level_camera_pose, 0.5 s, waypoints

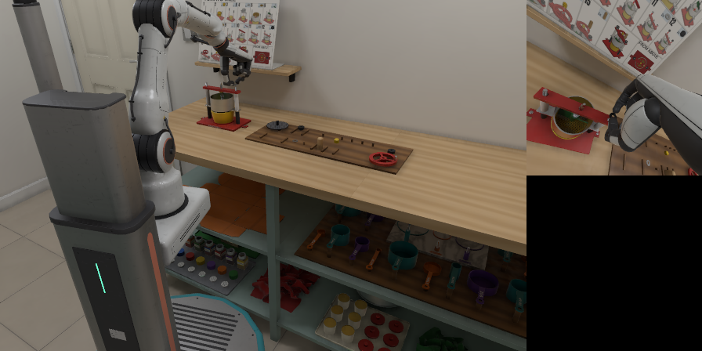R -131 453 1644, 2 100 2, 66 -2 75, 4, tips 24 48 155, 25 83 157, 9 64 89, -14 61 80, -32 60 73. Base. Camera 1495, -1 48 88, 100 3 0
R467613661502600502566498575004t500500500i500500500m500500500r500500500l500500500 B500500500

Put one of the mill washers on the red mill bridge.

R468616661502600501566497575000t500505498i500495498l501500500
